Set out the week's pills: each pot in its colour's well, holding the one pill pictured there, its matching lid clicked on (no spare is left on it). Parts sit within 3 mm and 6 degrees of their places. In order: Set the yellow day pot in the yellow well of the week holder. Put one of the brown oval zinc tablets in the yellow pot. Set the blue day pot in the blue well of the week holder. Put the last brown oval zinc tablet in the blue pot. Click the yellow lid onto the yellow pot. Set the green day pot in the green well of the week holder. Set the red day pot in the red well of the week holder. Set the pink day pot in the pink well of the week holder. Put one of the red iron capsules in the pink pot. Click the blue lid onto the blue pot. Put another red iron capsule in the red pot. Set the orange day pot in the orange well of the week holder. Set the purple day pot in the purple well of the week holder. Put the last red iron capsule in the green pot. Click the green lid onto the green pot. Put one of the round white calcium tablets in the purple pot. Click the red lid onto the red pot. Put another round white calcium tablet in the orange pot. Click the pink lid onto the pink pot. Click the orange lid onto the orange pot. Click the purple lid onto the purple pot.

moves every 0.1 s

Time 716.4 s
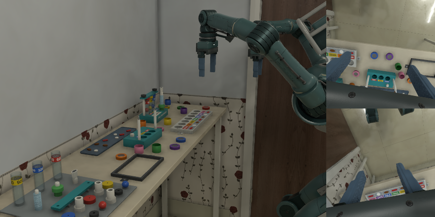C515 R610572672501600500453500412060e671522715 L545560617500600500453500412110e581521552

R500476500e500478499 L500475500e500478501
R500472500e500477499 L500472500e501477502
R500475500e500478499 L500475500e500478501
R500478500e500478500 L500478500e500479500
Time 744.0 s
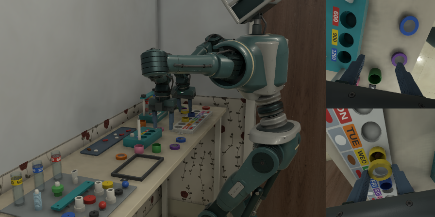C515 R529621696511596524408501538042e567541736 L499619618501600502592500461060e495541545

L482513454
L487511467
L492509479
L497505491
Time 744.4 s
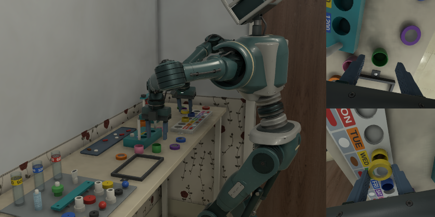C515 R529621695511596524408501538042e567541735 L494624603500600502592501461060e506547531

L499502497
hold
hold
R500506501 L500508501499500500492
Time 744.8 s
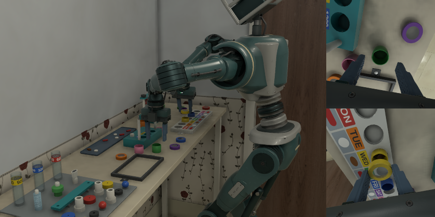C515 R529621695511596524408501538042e567541735 L493624603500600501592501461060e507548531

R500513501 L500516501
R500515501 L500519501
R500512500 L500516500
R500511500 L500511500
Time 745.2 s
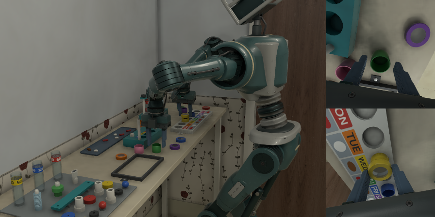C515 R529627695511596524408501538042e566544735 L494632603500600501592500461052e504548534

R500510500 L500507500501500501482
R500508500 L500504500
R500506500 L500502500500500500500
hold
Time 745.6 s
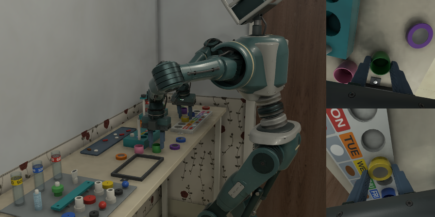C515 R529629695511596524408501538042e566546734 L493633603500600501592501461037e504548534

hold
R500502500 L500501500500500500497
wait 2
R500506500
R500511500
R500513500
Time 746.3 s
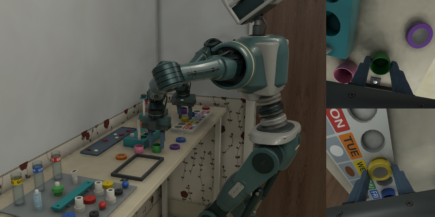C515 R529630695510596525408500538042e565546734 L494633603500600501592501461037e504548534

R500515500
R500516500499500500500
R500514501
R500508501
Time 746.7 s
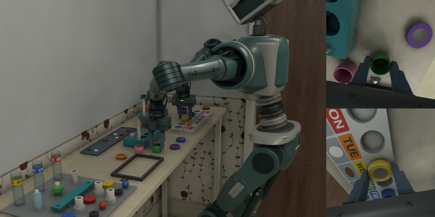C515 R529630695510596525408500538043e565547734 L494633603500600501592501461037e504548534

R500502501499500500510
R500500501
R500499500
hold
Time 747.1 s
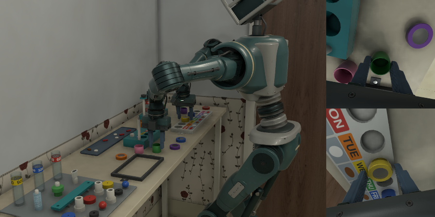C515 R529630695510596524408500538053e565547734 L493633603500600501592501461037e504548534

R500498500
hold
hold
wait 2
R500492500 L500493500
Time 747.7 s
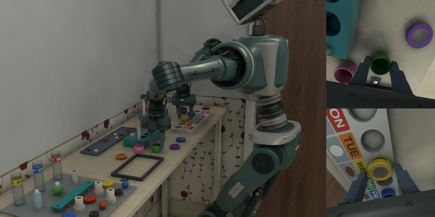C515 R529630695510597524408500538053e566546735 L493633603500600501592501461037e504548534

R499484502 L500485502
R496476513499501500500 L504478512
R494473526497504501500e517483516 L509476525
R489475541493510503500e528485525 L515477540e474492532
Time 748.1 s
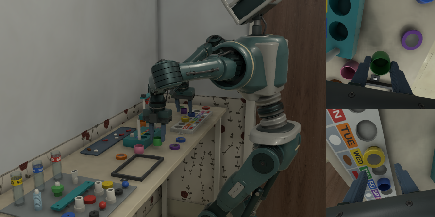C515 R527621700510597522409500540053e570541738 L495625608500600501592501461037e502546536

R486482551490517505507 L519481551
R484491556488521507500 L522489556
R481496557488523509500 L521492558
R477502556488524510500 L522496558e475494569
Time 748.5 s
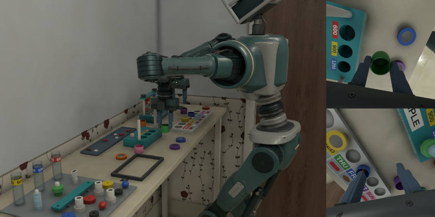C515 R521616722505600504423501564060e584541749 L504619630500600500592500461037e488544559

R472505554489524511500 L522498558e481494568
R467509552490524512500 L522499558e488497568
R463511550492523513500 L522498558e495499568
R463515545494519511500 L522498558
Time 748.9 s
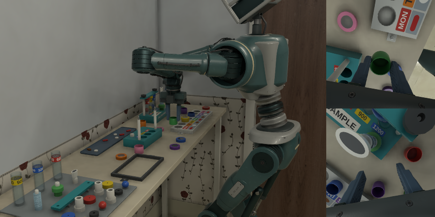C515 R508619744487599491450502586060e588548752 L514619654500600500592500461037e483542588

R466515539496514509500 L521496558
R475512527498508505500 L521496558
R484508516 L522497558
R492504506501500501500 L522500557
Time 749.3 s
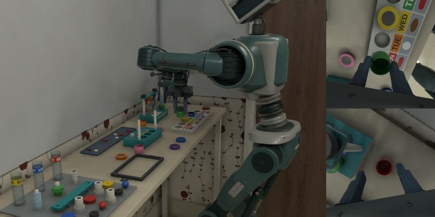C515 R498624757478597489462502592060e581554748 L523617678501600500592500461037e487544614

L521504556
L519509553
L517512547
L512511533
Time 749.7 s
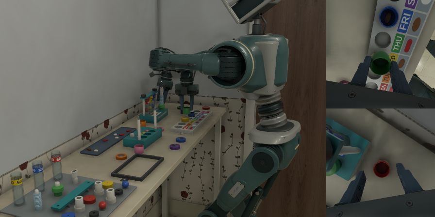C515 R497625758477597490462501592060e581555747 L532620700501600500592499461037e498548634

L506508520501500500500
L501505509
hold
hold
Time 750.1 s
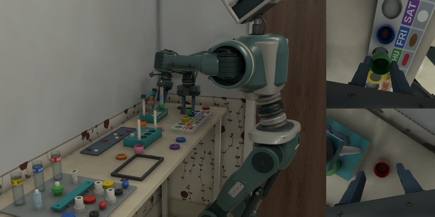C515 R497625758477597490462501592060e581555747 L533622705501600501592499461037e502550638

hold
hold
R499509500500500500492 L499506500
R499517501 L499512500
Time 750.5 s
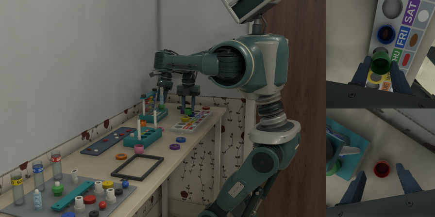C515 R497625758477597490462501592054e580555747 L533623705501600501592500461037e502551638

R499520501 L500515500
R499516500 L500513500
R500512499 L500512500
R500508500500500500482 L500511500
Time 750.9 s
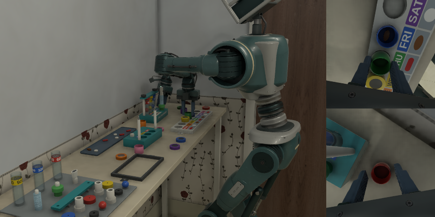C515 R497633758478597490461501592052e579559745 L533629705501600501592499461037e502554639

L500509500
R500502500 L500505500500500500511
L500502500
hold
